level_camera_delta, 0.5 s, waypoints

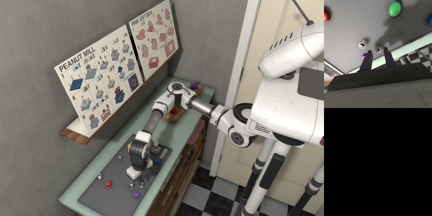R -86 970 644, 0 100 0, 70 0 71, 32. Base. Camera 1015, 1 64 77, 100 -1 0

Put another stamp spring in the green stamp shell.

R501519500500500500500 B500500500
